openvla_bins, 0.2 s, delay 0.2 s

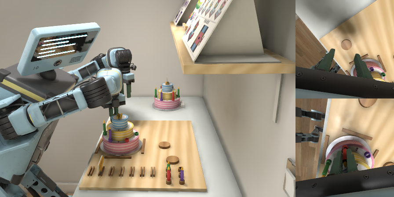R -165 102 1417, 3 95 31, 89 -16 43, 11. L -121 -23 1569, 3 95 32, 67 22 -71, 50. Base. Camera 676, -2 -95 -32

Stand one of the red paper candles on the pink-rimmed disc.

128 131 129 128 128 128 19 128 128 128 128 128 128 116 128 128 128
